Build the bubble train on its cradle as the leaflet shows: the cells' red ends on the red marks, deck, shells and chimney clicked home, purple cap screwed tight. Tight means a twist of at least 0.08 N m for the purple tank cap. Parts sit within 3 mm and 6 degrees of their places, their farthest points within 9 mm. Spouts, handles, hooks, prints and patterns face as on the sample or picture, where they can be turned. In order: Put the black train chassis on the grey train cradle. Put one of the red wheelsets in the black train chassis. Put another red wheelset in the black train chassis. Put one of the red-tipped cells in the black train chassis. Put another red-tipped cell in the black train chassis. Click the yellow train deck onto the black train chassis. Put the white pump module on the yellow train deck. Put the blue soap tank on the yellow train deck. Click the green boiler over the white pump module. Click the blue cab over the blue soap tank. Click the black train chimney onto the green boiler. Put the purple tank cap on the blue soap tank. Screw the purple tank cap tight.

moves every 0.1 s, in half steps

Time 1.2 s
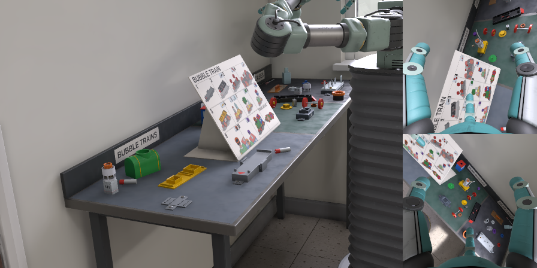C517 R624535757418558504505500600142t500418647i571541647m429541647e697539807 L561555707473559576596513524142t500582647i571459647m429459647e545548606

R502498499t500501500i499500500m501500500 L502498499
R499504503t500509500i492496500m508496500 L496498500
R496514509501500497500t500512500i490494500m510494500 L482500501497498499500
R489530522501502490500t500511500i491494500m509494500 L462504502491492496500
R482548533506504481500t500508499i491495499m509495499 L444508501483484489500
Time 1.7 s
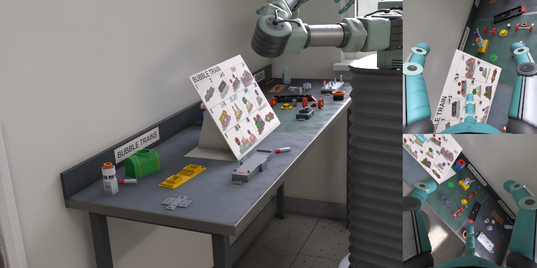C517 R623536758419558504505499600127t500428647i562536647m438536647e697540808 L559555707473559576596513525142t500582647i571459647m429459647e545548606

R472566545509508466500t500506500i491495500m509495500 L425512493471472484500
R466582555514512447500t500505500i491495500m509495500 L412516480460460481500
R458596564519516435500t500506500i496498500m504498500 L414518456453450480500
R454608571523518430500t500507500i497498500m503498500 L426520431449444482500
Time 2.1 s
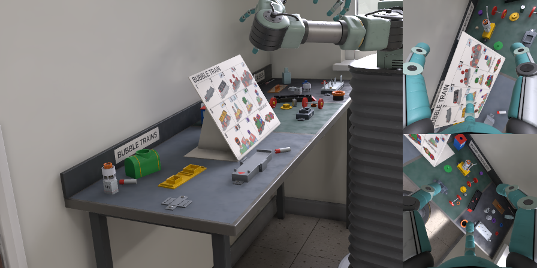C517 R618549767436576512509491599105t500437647i551530647m449530647e694538807 L545559704467575557591510540142t500582647i571459647m429459647e544543611

R451618577522520440500t500501501i493496500m507496500 L447520415454444487500
R453622581519518460500t500515500i474485497m526485497 L470516412461452492500
R455626584514514479500t500502500i500500499m500500499e476558506 L489512422472464495500
R457628588510510492500i507504500m493504500e492584511 L499508436481476499500
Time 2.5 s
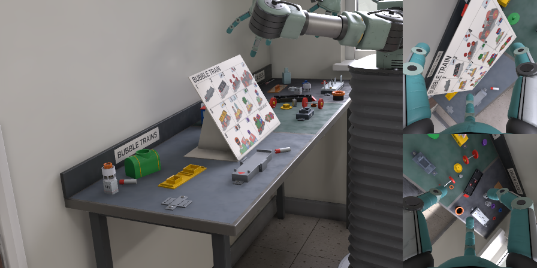C517 R610569780460588526515478597074t500448647i536521646m464521646e686538806 L538562690461588528578515560142t500582647i571459647m429459647e545536610

R455630589504508500500 L504504457
R455630589504508503500
R454630587498508501500 L503500489
R454628587491506496500
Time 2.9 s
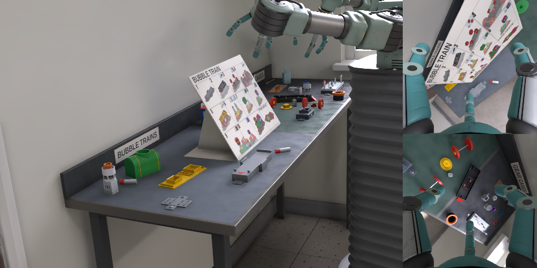C517 R603590794462588529519477595098t500443647i549528647m451528647e686553808 L538563685459589522575518564142t500582647i571459647m429459647e546535608

R454626587483506486500
R453624585479506475500
R456612577480506472500
R461598567484504475500
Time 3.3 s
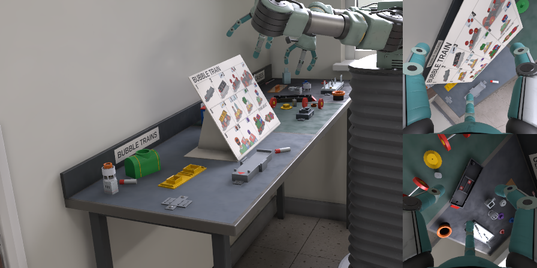C517 R595610807473594521520484597098t500443647i549529647m451529647e680562806 L538563685459589522575518564142t500582647i571459647m429459647e546535608

R472578552489502481500
R480556538
R488534525
hold
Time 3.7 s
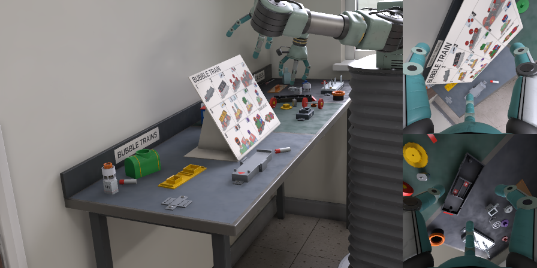C517 R591621814481597517519487597098t500443647i549529647m451529647e673566804 L538564685459589522575518564142t500582647i571459647m429459647e546535608

R498506505
hold
hold
hold
hold
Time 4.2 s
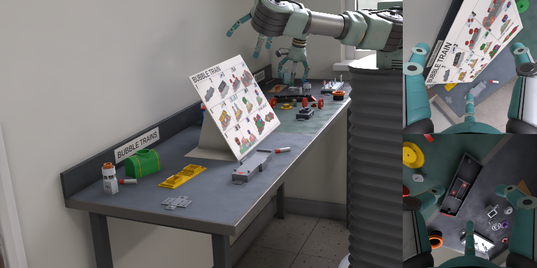C517 R591622815481597517519487597098t500443647i549529647m451529647e673566803 L538563685459589522575518564142t500582647i571459647m429459647e546535608

hold
R504496498
R504494498 L506494499
hold
R504494500
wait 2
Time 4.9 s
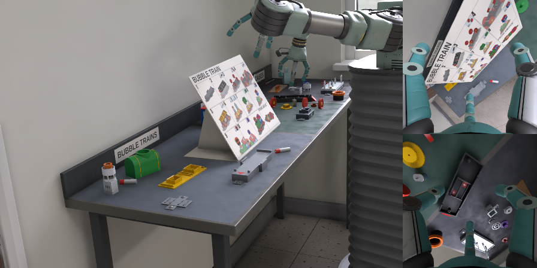C517 R591621815481597517519487597098t500443647i549529647m451529647e673566804 L538563685459589522575518564142t500582647i571459647m429459647e547535608

hold
R502508499494500494500
R500522500489502488500
R500544500482502480500
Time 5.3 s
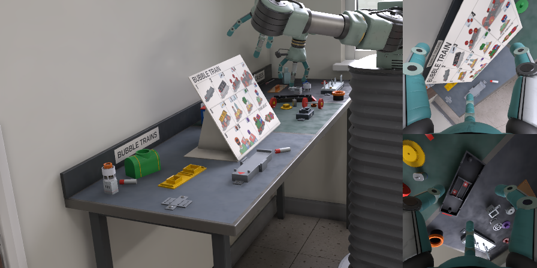C517 R591623815485598514519489598098t500443647i549529647m451529647e672566803 L538563685459589522575518564142t500582647i571459647m429459647e547535608

R498564501477500474500
R498576501477500474500e427530463
R498576501480500479500e433536461
R502564499488500486500
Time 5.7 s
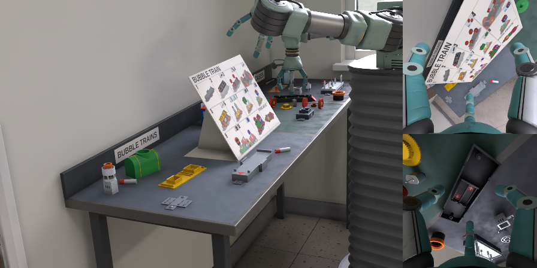C517 R591635815498600501519499598098t500443647i549529647m451529647e662570799 L538563685459589522575518564142t500582647i571459647m429459647e546535608

R504548498
R504528500
hold
hold
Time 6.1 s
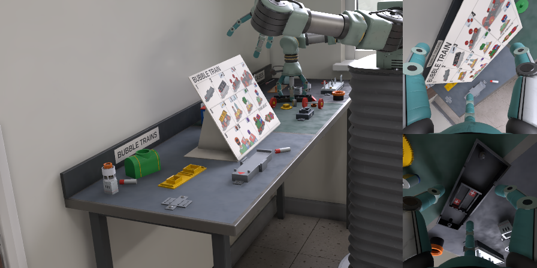C517 R591640815500600500519500598098t500443647i549529647m451529647e659573796 L538563685459589522575518564142t500582647i571459647m429459647e547535608

hold
hold
R502498499t500505500i497498500m503498500
Rt500513500i490494500m510494500
R502500499i490494500m510494500
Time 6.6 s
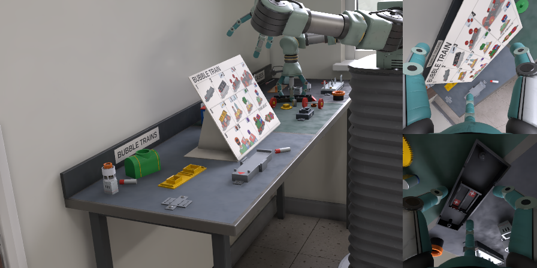C517 R591641815500600500519500598084t500451647i544525647m456525647e659573796 L538563685459589522575518564142t500582647i571459647m429459647e547535608

Rt500508500i490494500m510494500
Rt500500499i496497500m504497500
Ri496497500m499500500
Rt500505499i495497499m505497499
R504494498t500515498i484490496m517490496
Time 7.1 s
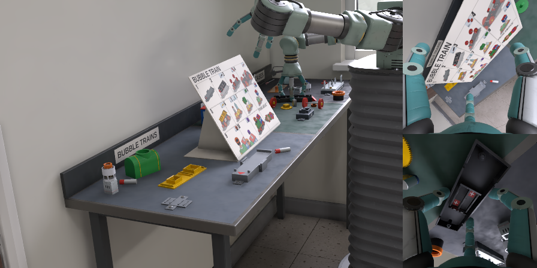C517 R591641815500600500519500598075t500453646i538522647m461523647e659573796 L538563685459589522575518564142t500582647i571459647m429459647e547535608

R504482498t500523495i475485491m527484491
R504466498t500525494i475483491m525484491
R507438496502504504500t500528493i481483492m518483493
R511416492506510511500t500522496i493484497m503488499
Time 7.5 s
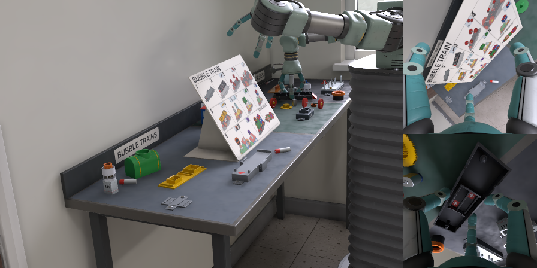C517 R591637815500600500519500598055t500454647i524521644m478519643e660571797 L538563685459589522575518564142t500582647i571459647m429459647e547535608

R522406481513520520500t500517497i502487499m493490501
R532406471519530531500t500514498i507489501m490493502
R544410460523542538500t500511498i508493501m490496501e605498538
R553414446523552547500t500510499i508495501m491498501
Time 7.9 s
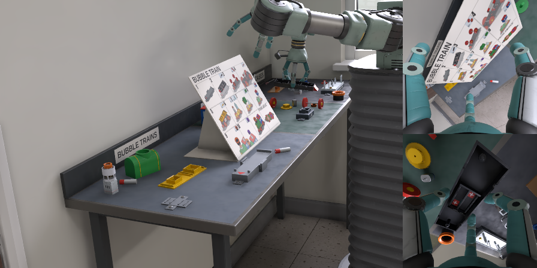C517 R594623812487599510533494594061t500453647i528521646m473520646e673567803 L538563685459589522575518564142t500582647i571459647m429459647e547535608

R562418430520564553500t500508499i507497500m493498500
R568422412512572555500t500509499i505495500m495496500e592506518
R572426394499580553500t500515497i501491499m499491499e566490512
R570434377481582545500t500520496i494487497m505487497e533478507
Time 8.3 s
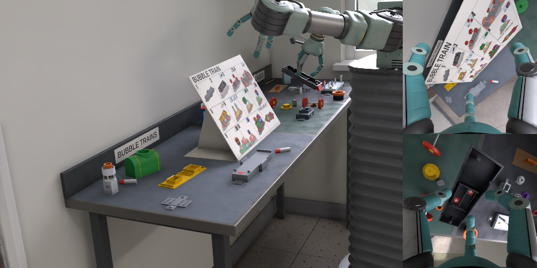C517 R604610801468590528566500576060t500460646i533517646m467518646e688568807 L538563685459589522575518564142t500582647i571459647m429459647e546535608

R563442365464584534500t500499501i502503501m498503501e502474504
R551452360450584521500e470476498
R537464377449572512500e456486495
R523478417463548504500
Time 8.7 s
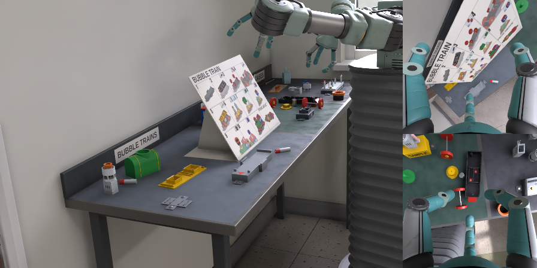C517 R611603782464590525588523543061t500461647i533518646m466519646e687564807 L538563685459589522575518564142t500582647i571459647m429459647e546535608

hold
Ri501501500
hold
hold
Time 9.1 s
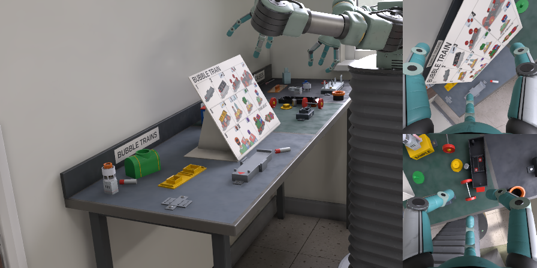C517 R613601774467592520593528525065t500460647i535520647m465520647e685564807 L538563685459589522575518564142t500582647i571459647m429459647e546535608

hold
R496504509t500494500i505503500m495503500
R487510518502496499500t500486500i512507500m488507500
R476522536503486494500t500485500i513508500m486508500
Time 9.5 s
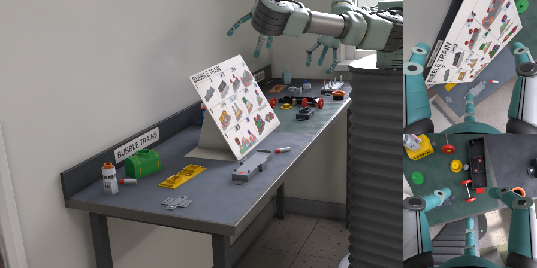C517 R612602775467592519593528526076t500453647i540523647m461523647e685564807 L538563685459589522575518564142t500582647i571459647m429459647e546535608

R464532551508474489500
R452544570511458483500
R441552585514444476500
R435558593515434473500i501500500
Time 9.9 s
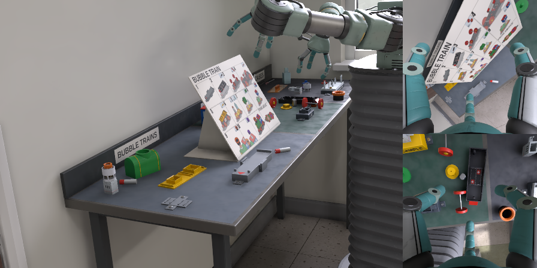C517 R604610787473595518586516548097t500443647i549529647m451529647e684565807 L538563685459589522575518564142t500582647i571459647m429459647e546535608

R434560596514430472500
R439556588512438475500
R447548577508450482500
R459536559505468488500
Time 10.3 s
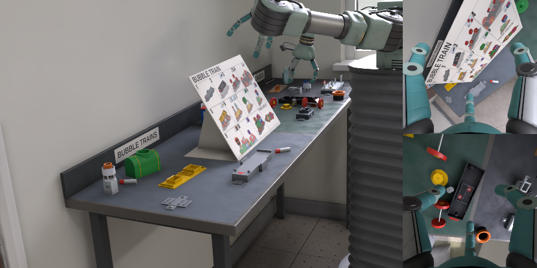C517 R595619801480597515567502574098t500443647i549528647m451529647e676564805 L538563685459589522575518564142t500582647i571459647m429459647e546535608

R471524543503480494500
R484514525
R493506513
hold
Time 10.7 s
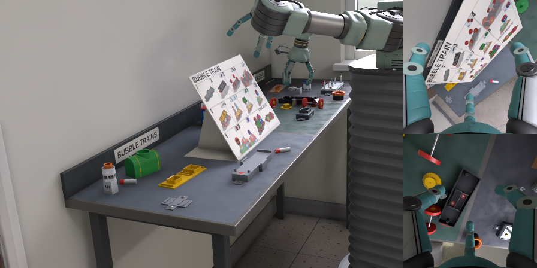C517 R592621805481597515563500578098t500443647i549528647m451529647e673565804 L538563685459589522575518564142t500582647i571459647m429459647e547535608

hold
hold
R500498500492502490500
R500502500483502477500
R498510501474502464500
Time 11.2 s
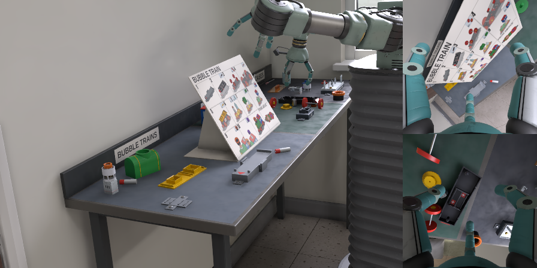C517 R591622805488599510563500577098t500443647i549528647m451529647e670564803 L538563685459589522575518564142t500582647i571459647m429459647e547535608

R497520499468500458500
R499538498475500466500
R501552497
R504566498
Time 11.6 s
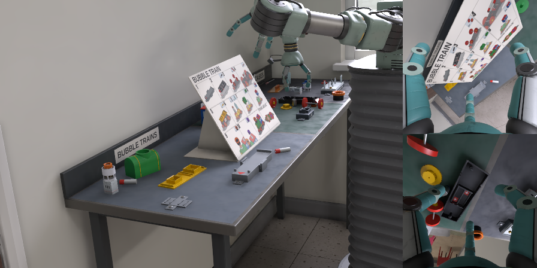C517 R591629805505600497563499577098t500443647i549528647m451529647e659563798 L538563685459589522575518564142t500582647i571459647m429459647e546535608

R504570500
R504560500e486548487
R504548500
R502530499
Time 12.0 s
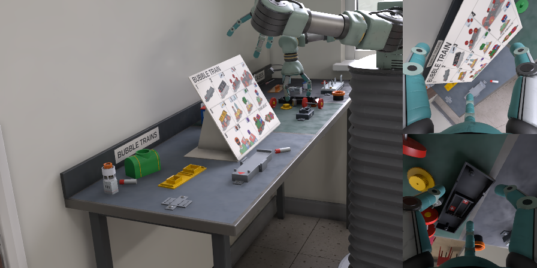C517 R592638805506600497563499577098t500443647i549528647m451529647e658569797 L538563685459589522575518564142t500582647i571459647m429459647e547535608

hold
R502504499
hold
hold
R504498500498500501500t500504500i497498500m503498500
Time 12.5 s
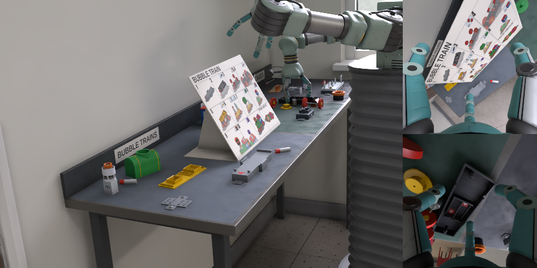C517 R592640805506600497563499577097t500443647i549528647m451529647e658571796 L538563685459589522575518564142t500582647i571459647m429459647e547535608

Rt500512500i490494500m510494500
Ri490494500m510494500
R502498499499500503500i490494500m510494500
Rt500504500i496498500m504497500
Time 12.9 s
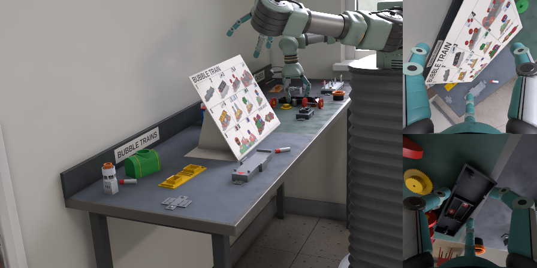C517 R592640805505600496563500577076t500453647i539523647m461523647e658571796 L538563685459589522575518564142t500582647i571459647m429459647e547535608

Rt500499500i501501500m504497500
Rt500505499i495497499m505497499
R504496500t500514497i483489496m516490496
R504484500t500523494i473484491m525485491
R504468498t500525494i475484491m524483491
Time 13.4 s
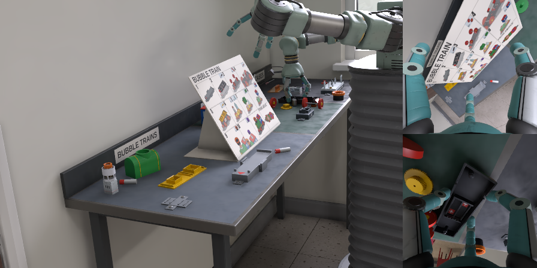C517 R592639805504600496563500577063t500455647i530521645m470521645e659571797 L538563685459589522575518564142t500582647i571459647m429459647e547535608

R504444498t500527493i482483493m518483493
R504426495501502502500t500521496i496485498m504487499
R512410475505510509500t500516497i504487500m496490501
R521404452511522517500t500513498i507489500m492492501
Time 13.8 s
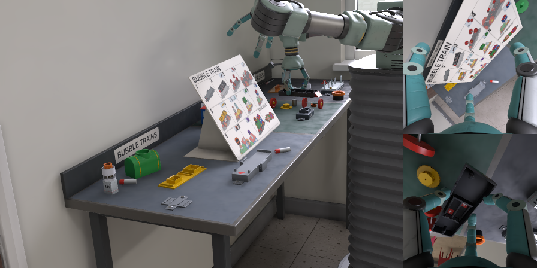C517 R592632804504600497564500577057t500454647i525521645m476520645e660566799 L538563685459589522575518564142t500582647i571459647m429459647e547535608

R531414428516540530500t500511499i507492501m492494501
R540430412519554540500t500509499i507496501m491497501
R544442398516568546500t500508499i507497501e577528524
R548450387508576548500t500509499i502498500m498497500e561540515
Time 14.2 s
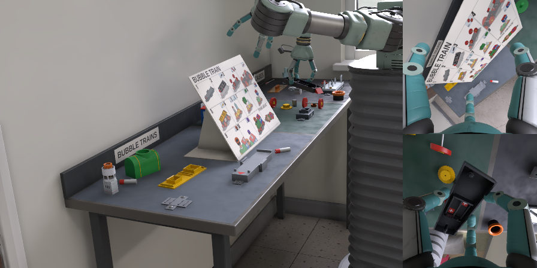C517 R596618792486599509581507558064t500453647i529520646m470521646e673565804 L538563685459589522575518564142t500582647i571459647m429459647e547535608

R550454375495584541500t500511499i498495499m502495499
R552458366482588533500t500515498i492492498m507492498e504522498
R553464364472588524500t500515497i492491497m508491497e483514494
R552470366469586519500t500513498i495493498m505493498e464502488
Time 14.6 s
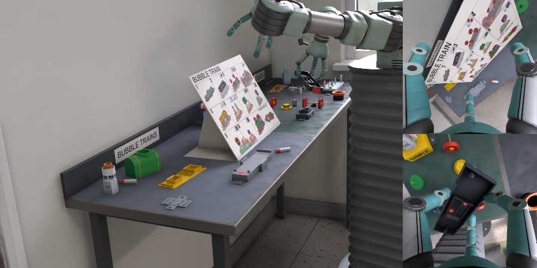C517 R603611772471595514595526516061t500454647i528521646m471521646e676569804 L538563685459589522575518564142t500582647i571459647m429459647e547535608

R548482376471574514500t500511498i499494499m501495499e457494487
R544490389476558511500t500509499i502496500m499496500e449486482
R536502412486538508500t500507499i503496500m498496500e457488487
R527510437m498496500e467490491
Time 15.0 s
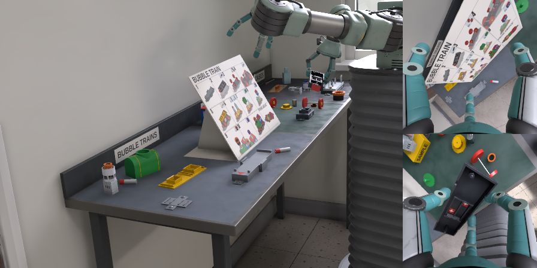C517 R609609756469594512593533482063t500454647i529522646m471522646e669567802 L538563685459589522575518564142t500582647i571459647m429459647e546535608

R517512464496510502500t500508499i501495500m500495500e480494493
Rt500510498i498494499m502494499e492496498
R505502493t500512499i496493499m504493499
Ri497494499m503493499
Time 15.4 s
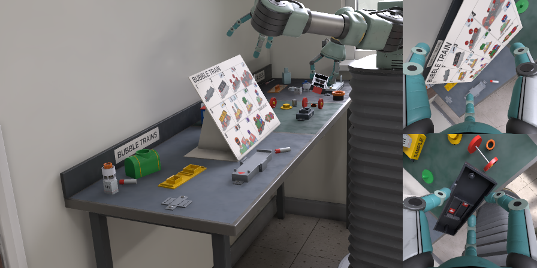C517 R612611749469594512591534475063t500454647i529521646m471522646e666566801 L538563685459589522575518564142t500582647i571459647m429459647e546535608

Rt500510498i498494499m502494499
Rt500509499i501495500m500495500
Rt500507499i503497500m497497500
B501502505
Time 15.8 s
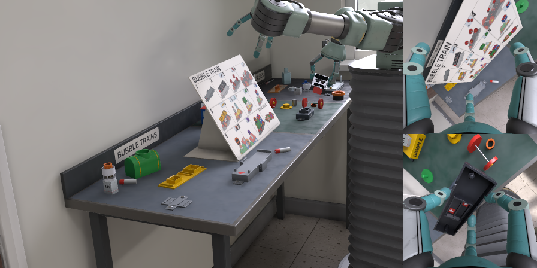C517 R612611749469594512591533475063t500454647i529522646m471522646e666566801 L538563685459589522575518564142t500582647i571459647m429459647e546535608

B502507514
Rt500509498i499494499m501494499 B503514526
Rt500511498i496493499m504493499 B505521538
Rt500512498i496493499 B506526549
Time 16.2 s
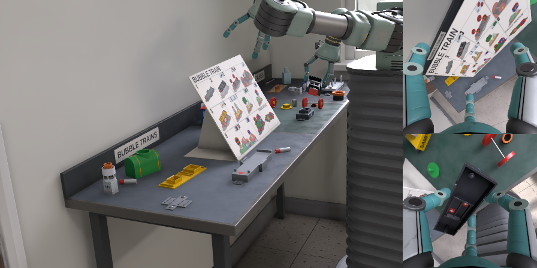C517 R603611742467594509592534481063t500454647i529522645m471522646e652566797 L534563673457588519570519569142t500582647i571459647m429459647e547535596

B507531558
Rt500510498i498494499m502494499 B507535565
Rt500509499i500495500m500495499 B508538571
Rt500508499i501495500 B508539575
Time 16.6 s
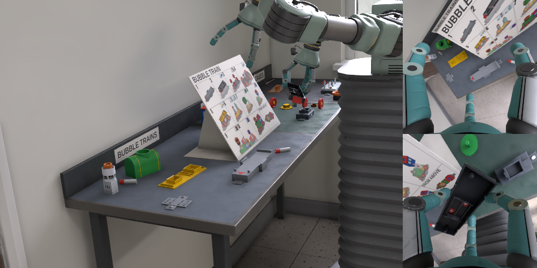C517 R581611721467594504594533497062t500454647i529521645m471522646e617566781 L524563641455589512558518580142t500582647i571459647m429459647e552535563

Rm499495500 B508541578
Rt500509499i499495500m501495500 B508541578
Rt500510499i498494499m502494499 B508540576
B507539573
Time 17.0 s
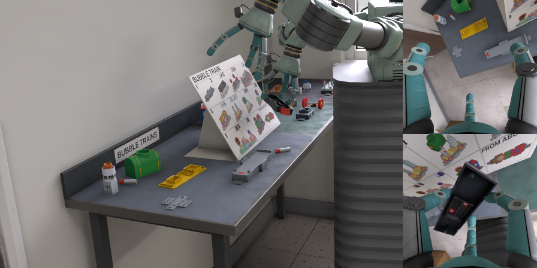C517 R556611681467594496592533521063t500454647i529522646m471522646e579566753 L522563589454589500535518592142t500582647i571459647m429459647e566535526

Ri499495499m501495499 B507536568
Rt500509499i500495500m500495500 B507532560
B506527551
Rm500495500 B505522541
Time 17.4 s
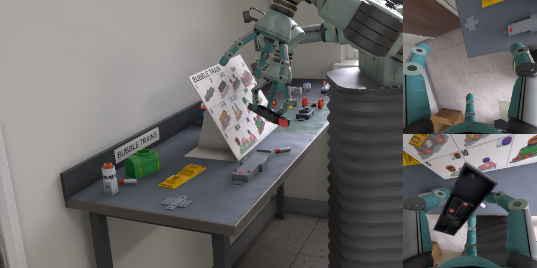C517 R545611649468594490586533538063t500454647i529522646m471522646e555566725 L529563553454589492518518597142t500582647i571459647m429459647e584535499

Rt500508499i500495500m500495500 B504515530
Ri501496500m499496500 B502509519
Rt500507499
Ri502496500m498496500
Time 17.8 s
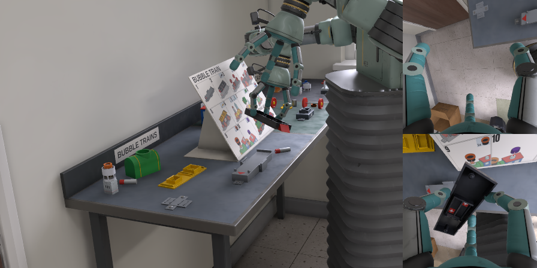C517 R543611639469594488584533543063t500454647i529522646m470522646e548566714 L532563541455589489511518598142t500582647i571459647m429459647e591534491

hold
hold
Ri501496499m499496499
Rt500508499i500495499m500495499
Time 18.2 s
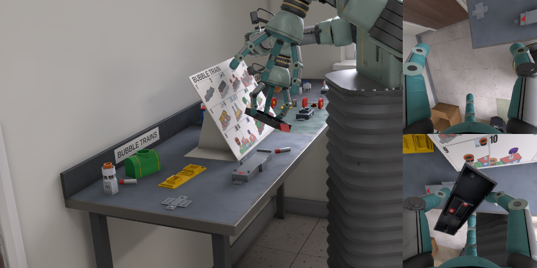C517 R543611639469594488584533543064t500454647i530522646m470522646e548566714 L532563542455589489512518598142t500582647i571459647m429459647e591535491

R502498500
Rt500511498i497494499m503494499
Ri496493499m504493499
Rt500512498
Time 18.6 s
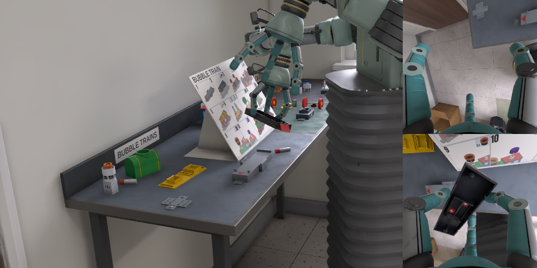C517 R543611639469594488584533543062t500454647i529522646m471522646e548566714 L532563542455589489512518598142t500582647i571459647m429459647e591535491

Rt500511498i497494499m503493499
Rt500510498i499494499m501494499
Rt500509499i500495500m500495500
Rt500508499i501496500m499496500
R503498497499504498500
R503502488499508496500m500495499
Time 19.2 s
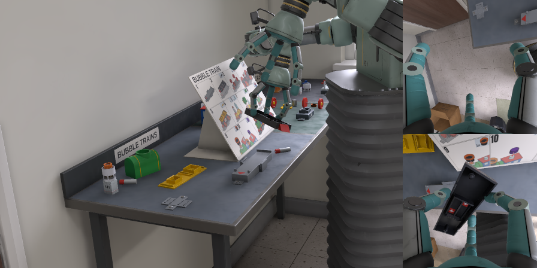C517 R543611639469594488584533543063t500454647i529522646m470522646e548566714 L532563542455589489512518598142t500582647i571459647m429459647e591535491

R504504476497522489500t500509499i500495499e487504468
R504506468494540482500i499494499m501494499e483502461
R503506462492558475500t500510499i498494499m502494499
R504508460493570469500t500511498i497493499m503493499
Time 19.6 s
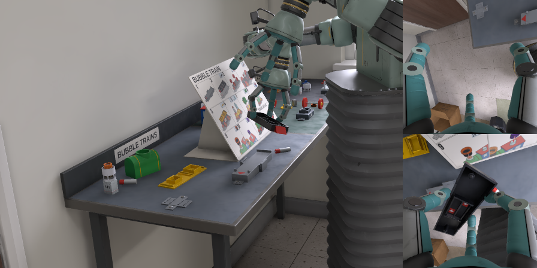C517 R543613635475596490593527526063t500454647i529522645m471522646e546567708 L532563542455589489512518598142t500582647i571459647m429459647e591535491

R504510458496578468500t500512498m504493499e482514440
R504510458497580468500t500511498m503493499e484516440
R504508458499580471500i498494499m502494499e487516437
R504508458503576472500t500510499i499494500e488512441
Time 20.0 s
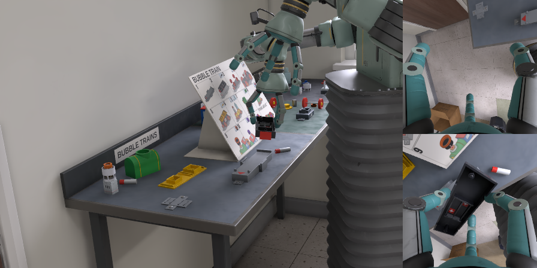C517 R544615628489599496598510484062t500454647i529521645m471522646e543569699 L532563542455589489512518598142t500582647i571459647m429459647e591535491

R505508462504562476500t500509499i500495500m500495500e490508448
R504508466504546484500
R506506477502528490500
R506502485
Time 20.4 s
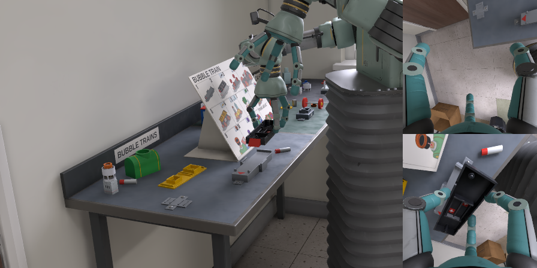C517 R545616622499600500590501457063t500454647i529522646m471522646e541571691 L532563542455589489512518598142t500582647i571459647m429459647e591535491

R503498495t500508499i500495500m500495500
Ri501496500
hold
Rm499496499
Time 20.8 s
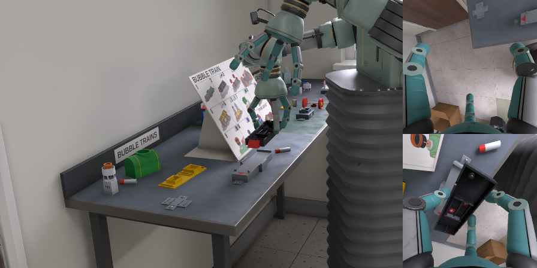C517 R545616621500600500589500454063t500454647i529522646m471522646e541571690 L532563542455589489512518598142t500582647i571459647m429459647e591535491

hold
Rt500507499
R501498502t500508499m500495500
Rt500510499i498494499m502494500
R501498504t500511498m503493499
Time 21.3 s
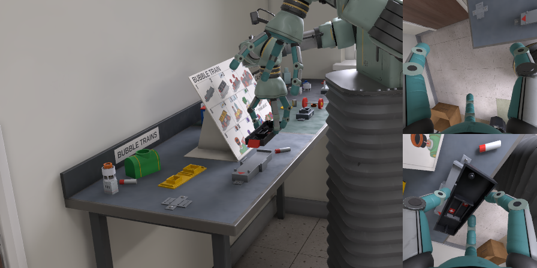C517 R545616621500600500589500455063t500454647i529522646m470522646e541571690 L532563542455589489512518598142t500582647i571459647m429459647e591535491

hold
Rt500509499i499495499m501495499
R501498502i500495500m500495500
Rt500508499i501496500m499496500
hold
R500500500500500502500
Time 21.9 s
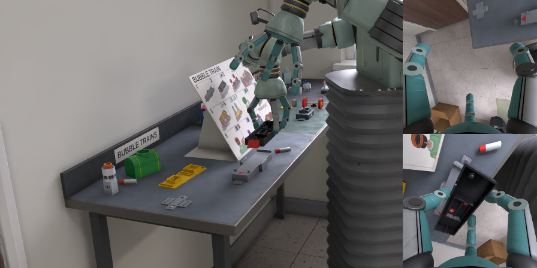C517 R545617622500600500589500455063t500454647i529522646m470522646e541571690 L532563542455589489512518598142t500582647i571459647m429459647e591535491

R494506499501500506500
R486516497500500510500
R473530491500500518500
R464544489498502524500e499502494
